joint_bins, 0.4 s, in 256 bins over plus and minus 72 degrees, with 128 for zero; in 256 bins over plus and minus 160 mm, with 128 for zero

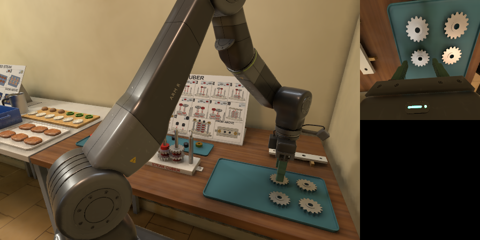R joints 30 47 80 0 53 -121, 490 -327 44, 0 1 -100, -100 -1 0, 66. Torso joints 414. Base. Camera -153 -271 443, 85 37 -37, 40 -92 -1

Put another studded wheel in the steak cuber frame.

128 129 127 128 128 128 152 128 128 128 128
